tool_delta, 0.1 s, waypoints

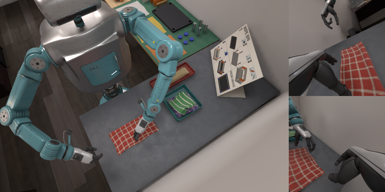R -286 858 96, 32 90 29, 80 -9 -59, 18, tips 15 24 125, 15 70 125, 6 44 74. L -68 937 232, -8 100 3, 50 2 86, 95, tips 15 8 124, 21 -102 125, 4 -102 125. Base. Camera 1781, -4 90 44, 100 5 0

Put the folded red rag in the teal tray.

R500500500500500501501t500499500i500500500m500501499 L506499503499500507499t500500500i500500500m500500500 B501500500
